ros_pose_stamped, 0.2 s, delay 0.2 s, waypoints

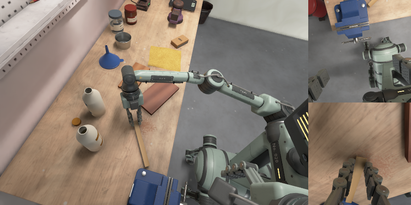R 691 -47 36, -18 31 -93, -86 -51 0, 20. L 435 207 360, 0 0 -100, 0 -100 0, 116. Camera 605 206 695, 4 -49 -87, -97 -23 9
right_pose: {position: {x: 0.6914, y: -0.0473, z: 0.0364}, orientation: {x: -0.855, y: 0.485, z: 0.159, w: 0.091}}
right_gripper: {position: 0.0198}
left_pose: {position: {x: 0.4351, y: 0.2071, z: 0.3598}, orientation: {x: 1.000, y: 0.000, z: 0.000, w: 0.000}}
left_gripper: {position: 0.1160}

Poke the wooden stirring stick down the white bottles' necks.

right_pose: {position: {x: 0.6862, y: -0.0544, z: 0.1214}, orientation: {x: -0.876, y: 0.462, z: 0.098, w: 0.098}}
right_gripper: {position: 0.0000}
left_pose: {position: {x: 0.4347, y: 0.2072, z: 0.3599}, orientation: {x: 1.000, y: 0.000, z: 0.000, w: 0.000}}
